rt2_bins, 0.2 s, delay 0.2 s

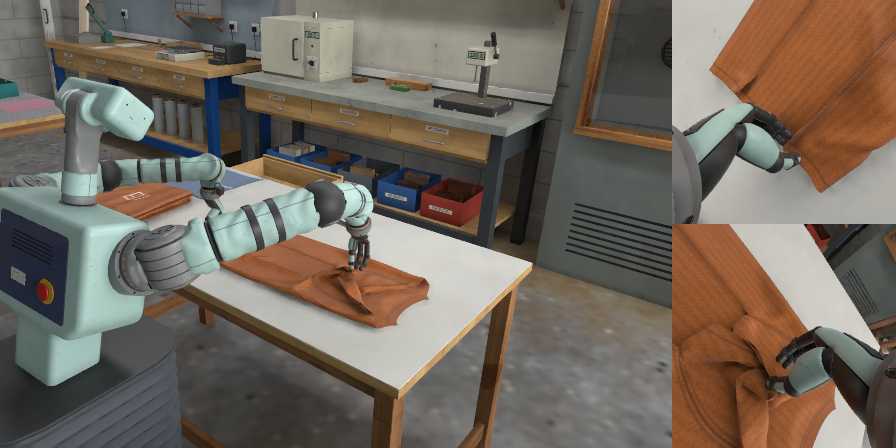R 652 -292 860, -29 -2 -96, 95 6 -29, 23, tips 13 22 105, 18 57 105, 3 57 105. L 586 188 837, -60 2 -80, -80 3 60, 22, tips 12 -22 104, 18 -57 105, 4 -57 106. Base. Camera -501 -1010 1575, 76 51 -40, 57 -82 3

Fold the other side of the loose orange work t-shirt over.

0 124 128 140 128 121 126 160 128 128 128 128 128 128 128 128 128 127 127 140 128 111 128 164 128 128 128 128 128 128 128 128 128 128 128 128
